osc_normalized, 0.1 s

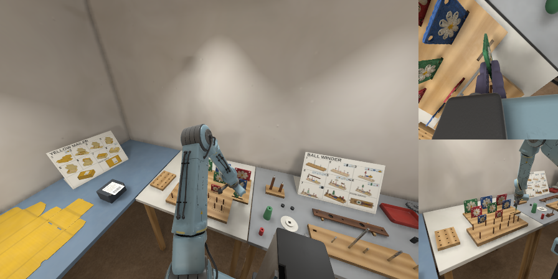R 11 -520 118, -30 -33 -90, -77 64 2, 6. Base. Camera -29 99 818, 30 -82 -50, -94 -34 0

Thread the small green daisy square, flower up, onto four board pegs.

[0.019, 0.031, 0.003, -0.041, 0.121, 0.167, 1.00, 0.000, 0.000, 0.000]
